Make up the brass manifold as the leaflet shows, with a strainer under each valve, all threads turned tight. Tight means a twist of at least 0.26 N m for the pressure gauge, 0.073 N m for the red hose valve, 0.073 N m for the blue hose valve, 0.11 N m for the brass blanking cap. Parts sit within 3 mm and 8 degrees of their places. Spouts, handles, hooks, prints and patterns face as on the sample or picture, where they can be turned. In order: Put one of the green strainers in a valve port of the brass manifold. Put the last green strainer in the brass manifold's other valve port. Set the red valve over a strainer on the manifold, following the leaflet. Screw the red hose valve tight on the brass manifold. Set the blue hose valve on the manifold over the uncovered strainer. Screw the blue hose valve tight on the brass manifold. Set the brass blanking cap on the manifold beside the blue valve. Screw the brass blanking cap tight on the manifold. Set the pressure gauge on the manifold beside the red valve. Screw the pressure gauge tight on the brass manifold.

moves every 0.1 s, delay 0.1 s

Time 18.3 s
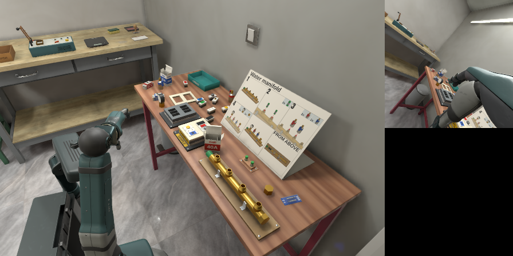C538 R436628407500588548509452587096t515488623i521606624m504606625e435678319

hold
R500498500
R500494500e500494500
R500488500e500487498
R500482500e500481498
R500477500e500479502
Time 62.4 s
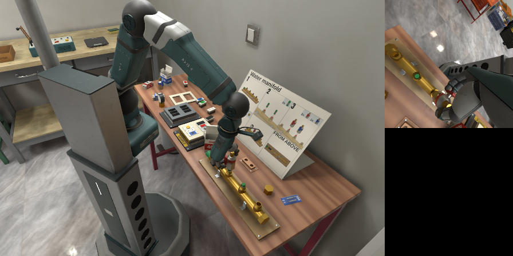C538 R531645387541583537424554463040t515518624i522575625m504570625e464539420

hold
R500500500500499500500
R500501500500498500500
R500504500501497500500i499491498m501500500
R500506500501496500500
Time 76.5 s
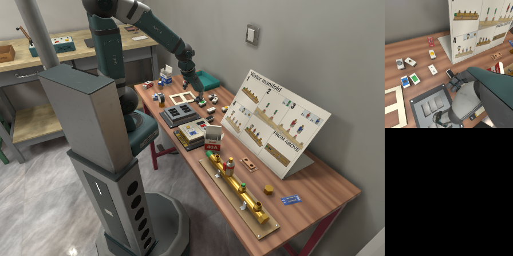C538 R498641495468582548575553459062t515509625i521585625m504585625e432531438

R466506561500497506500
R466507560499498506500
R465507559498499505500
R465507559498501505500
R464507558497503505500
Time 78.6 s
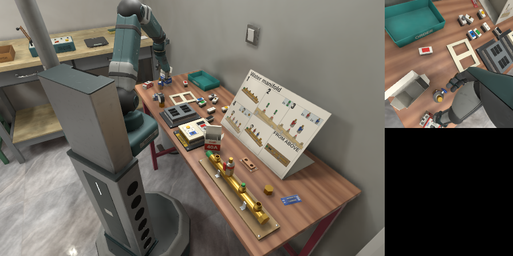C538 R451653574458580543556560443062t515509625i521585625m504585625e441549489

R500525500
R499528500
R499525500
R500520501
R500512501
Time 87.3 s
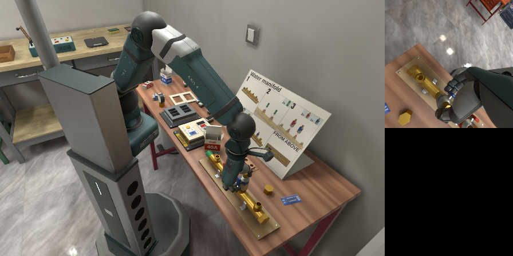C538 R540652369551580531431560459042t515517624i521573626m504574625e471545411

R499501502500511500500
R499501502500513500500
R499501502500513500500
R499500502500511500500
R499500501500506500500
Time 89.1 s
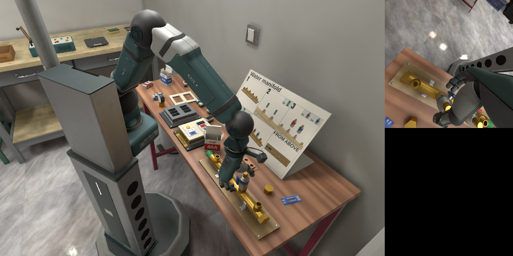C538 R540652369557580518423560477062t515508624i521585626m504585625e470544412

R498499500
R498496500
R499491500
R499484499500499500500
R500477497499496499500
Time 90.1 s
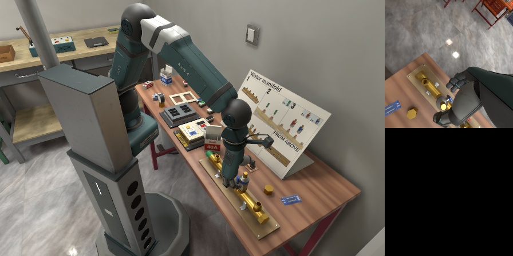C538 R540640365555578530438562452061t515509624i521585626m504585625e464541414

R512500483483451495500
R514498487481450497500
R515497490479450498500
R515496494478450500500
R515496499476451501500
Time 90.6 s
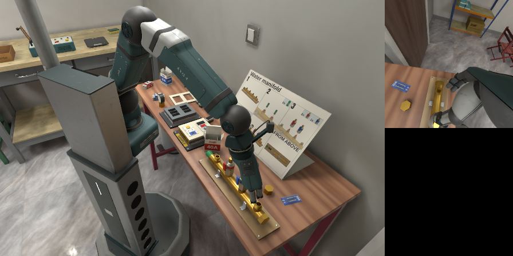C538 R546639357522589541516538409061t515509624i521585626m504585625e465542411

R513498503476454502500
R511501506477458503500
R508507507480466503500
R505514506485476502500
R502518505491486501500
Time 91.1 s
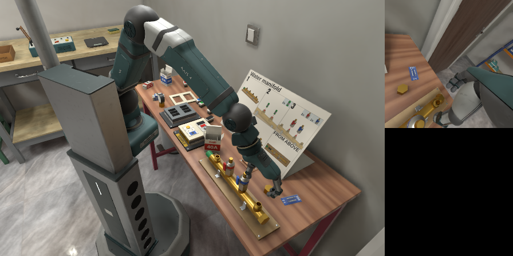C538 R550640358498599512573510433061t515509624i521585626m504585625e466542413

R501519503496494500500
R500515503
R500510503
R500505502500500500500
hold
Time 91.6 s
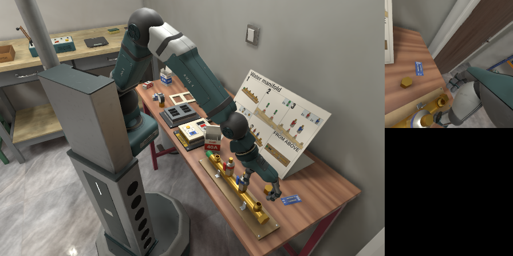C538 R551649359496600503581505442061t515509624i521585626m504585625e468543412

hold
hold
R495500500
R490500502500501500500
R486500506
R485500511
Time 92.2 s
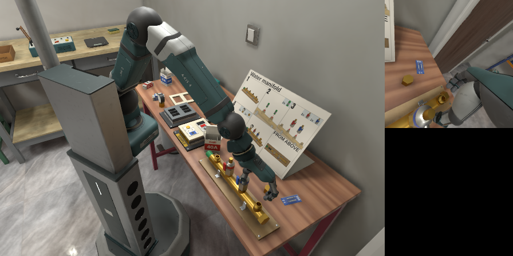C538 R548649360496600503581505442061t515509624i521585626m504585625e467542413

R490500518500498500500
R497501524500496501500t501499500
R508500524500495501500
R517500519500495500500
R524501510500496500500t501500501
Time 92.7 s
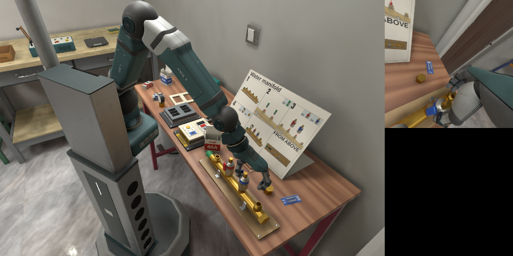C538 R546649369496600503584505446061t514509624i521585626m504585625e464540417

R525501499t501501501
R521500488
R513500480500502500500
R501500477500504500500t500502500
R491501477500505499500t499501500
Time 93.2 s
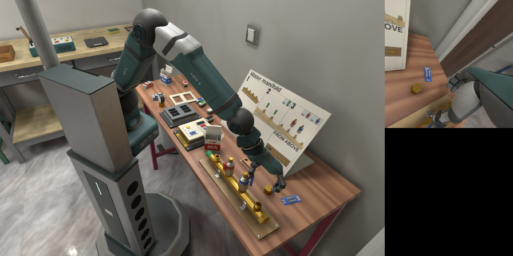C538 R556649365495600503585506447062t517508625i521585626m504585625e471544414

R483500482500505499500
R477500490500504500500t498501499
R475500502
R479500512t498499499
R488500520500498500500t499498500
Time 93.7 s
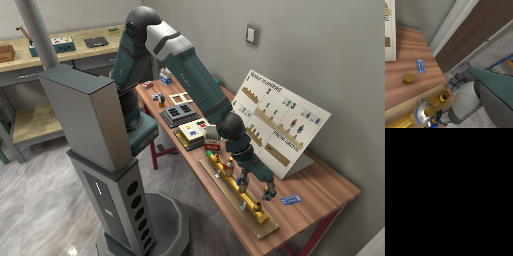C538 R547649361496600503581505442059t515511624i521585626m504585625e467542413

R498501524500496500500
R509501524500494500500t500498500
R518501519500494500500
R524500509500496500500t501499500
R525500498t502500500
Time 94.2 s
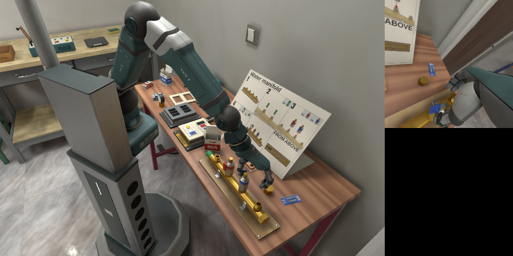C538 R549650371496600502586505448063t514507624i521585626m504585625e466540417

R520500487t501502500
R512501480500502500500
R501501476500504500500
R491500477500505500500t498502501
R482500483500505499500t499501501
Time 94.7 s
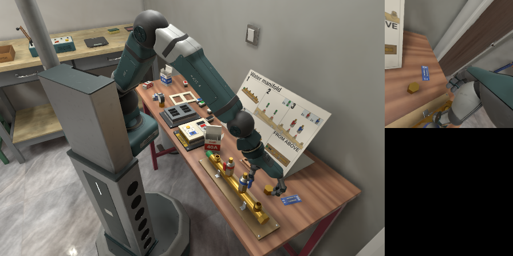C538 R555650362495600503584506446061t516509624i521585626m504585625e471544413

R476500491500504499500
R475500503500502500500t499499500
R480500513
R489500520500498500500
R499500524500496500500t500498499
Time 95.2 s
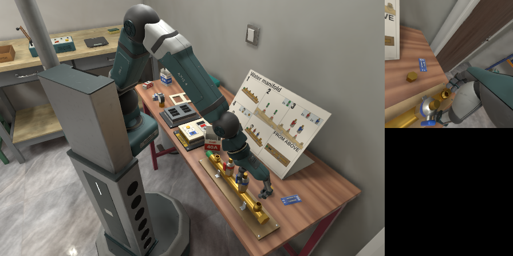C538 R546650362496600503581505442060t514510625i521585626m504585625e466541414

R510501523500494501500
R518501518500494501500t501499500
R524501508500496500500t502500500
R525500498
R520500487500501500500
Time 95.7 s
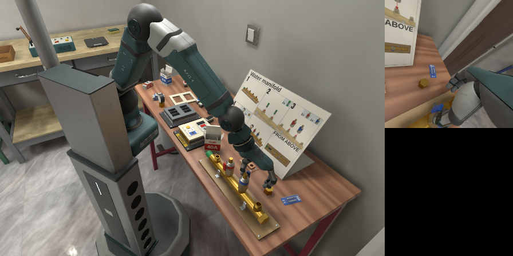C538 R551650371495600502586505449064t514506624i521585626m504585625e467541417

R511500479500503500500t500502500
R500500476500504500500t500502500
R490501478500505500500t498502500
R484500484500504499500
R482500491499503499500
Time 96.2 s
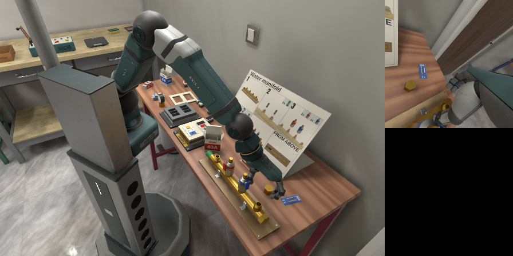C538 R554650361495600503583506444060t516510624i521585626m504585625e471545412

R483500497500502500500
R487500501
R490500503t498498500
R493500503500500500500t497496500
R495501503t496494500
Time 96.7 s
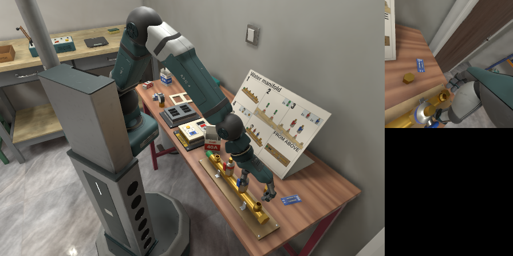C538 R547650360496600503581505441056t517514624i521585626m504585625e467542413

Rt495492500
Rt495490500
Rt494488500
Rt495497500i500495500m500495500
R499501502t497500500
R501501501i500495500m500495500
R505501500t500501500i500499500m501500500
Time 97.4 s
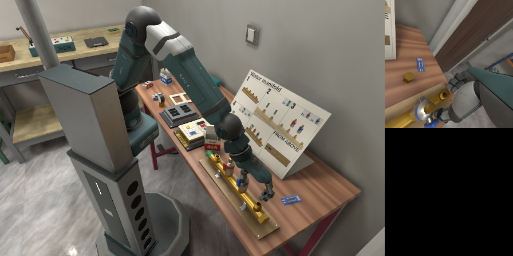C538 R546650360496600503581506441050t515516625i521581626m504581625e467542413

R507499499t501506499i500497500m500499500
R507494498t501511498i500494499m500498499
R507488498499499500500t500499500i500498500m500497500
R509481501498496500500
R510478507495491501500
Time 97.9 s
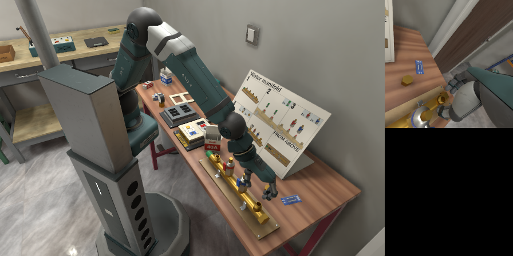C538 R549649359496600503581505442039t516523623i521576625m504579625e468542413

R513482516490482501500t500497500
R517490524484473502500
R521501531479467502500
R523511534476464502500
R520521532478468502500
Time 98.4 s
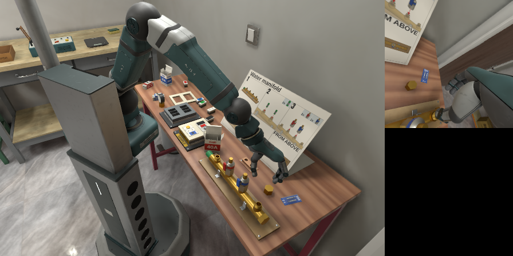C538 R557641367496598479597499476046t515516624i521577626m504577625e467540418

R516527526483476502500
R510534517490485501500
R506538511495492500500
R504537507
R503533504
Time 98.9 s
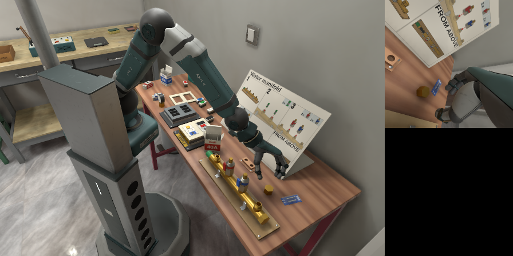C538 R565656377506588454599500514046t515516624i521577626m504577625e476545419

R502524503
R501515502
hold
R500502500
R500500500
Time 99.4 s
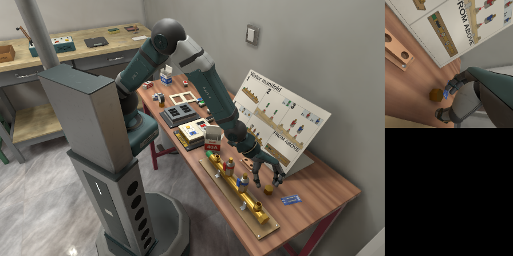C538 R566667378507589454599500515046t515516624i521577626m504577625e483550417

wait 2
R502501500499499500500
R504503501
R505508501
R506511501
R505514501500500500500
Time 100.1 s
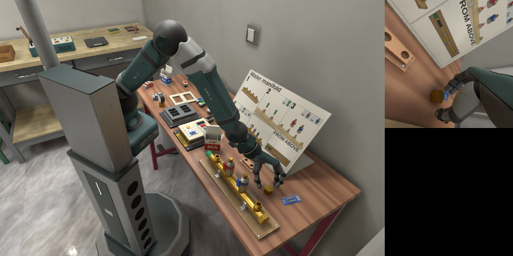C538 R567669378507588453599500516046t515516624i521577626m504577625e484552416

R503514502
R502510501
R501505501
R500502500500500500500
hold
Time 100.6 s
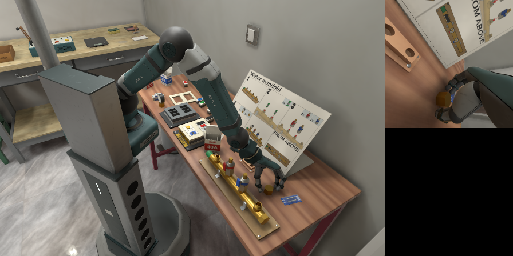C538 R569674379508588454599500516046t515516624i521577626m504577625e488555415

hold
hold
Rt500505500i500495500m500495500
R500500501
Ri500494500m500495500
Rt500504500i500494500m500495500
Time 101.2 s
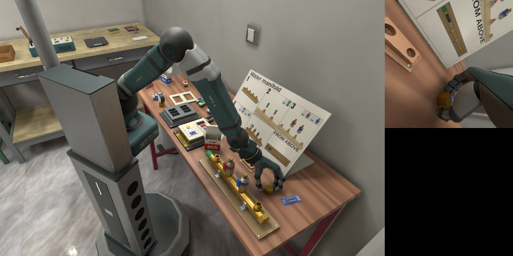C538 R569674379508588454599500516038t515520624i521573626m504573625e488556415

Ri500494500m500495500
Rt500503500i500494500m500495500
Rt500504500i500494500m500495500
Rt500504500i500494500m500495500
Rt501500500i500498500m499500500
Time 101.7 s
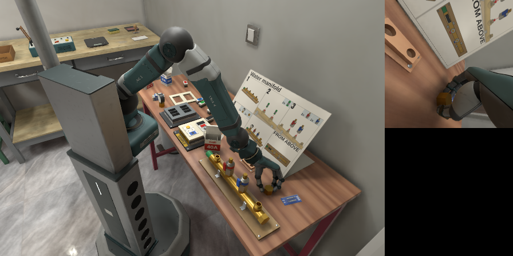C538 R569674379508588454599500516027t515523624i521565626m505566625e488556415

Rt501505499i500496499m500500499
Rt501511498i499494498m500498499
Rt501515497i499492497m500496499
Rt500509498i499495498m500498499
hold
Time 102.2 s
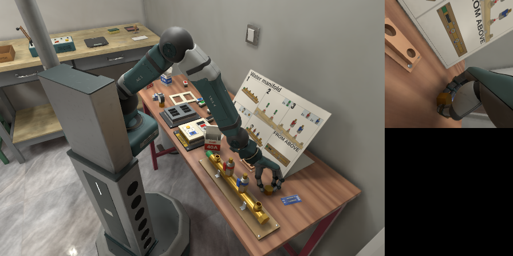C538 R569674379508588454599500516025t515525624i521564626m504566625e488556415

Rt501508498i500494498m500498499
hold
hold
hold
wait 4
R499497500
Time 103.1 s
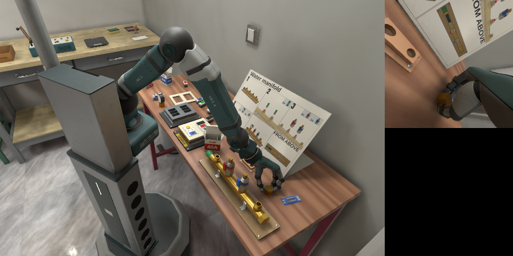C538 R569675379508588454599500516025t515525624i521564625m504566625e488556415

R499493500
R499484499
R499473497
R495463492500502500500
R491457486500503500500
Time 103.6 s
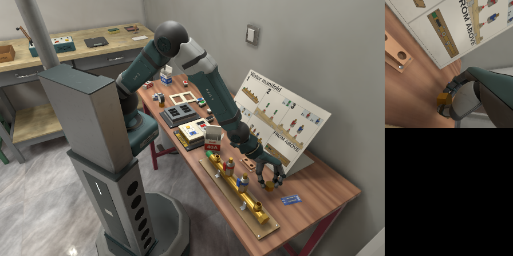C538 R568666378508588454599500516025t515525624i521564625m504566625e484552416

R485456477500505500500t501510498m500497499
R480459470500507500500t501511497i499493498
R476466464500509500500t501512497i499492498
R475474462500509500500
R478489467500507501500t502513498i500491498m501495499
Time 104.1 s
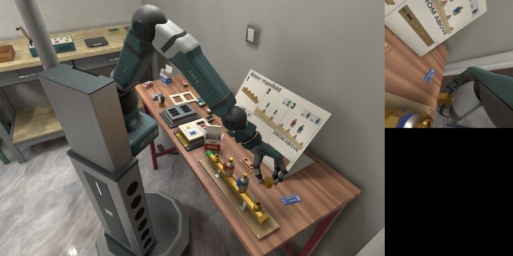C538 R560647366503588453600499506025t515525624i521564625m504566625e470542418

R483503474500506501500
R490517483
R494524490499502500500
R497522495t501509498i499494498m500497499
R498514497
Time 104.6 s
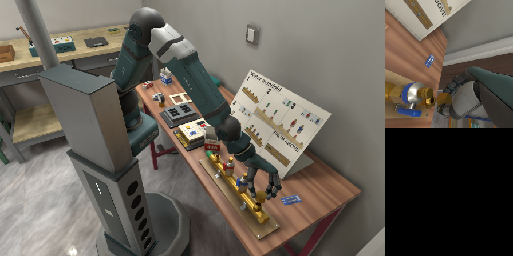C538 R552650355498588453600500497024t515525625i522563626m505565625e469543414

R499507499
hold
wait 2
R500500500
R500501500
R500503501
